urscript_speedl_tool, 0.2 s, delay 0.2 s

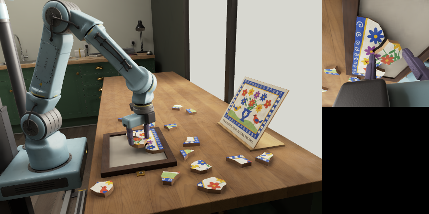R -72 344 756, 0 100 0, -75 0 -67, 56. Base. Camera 397, -2 30 95, 100 5 0

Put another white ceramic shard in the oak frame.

speedl(in_tool([-0.001, -0.005, 0.035, 0.00, 0.00, 0.00]), a=5)
rq_move(90)
set_base([0.000, 0.000, 0.00])
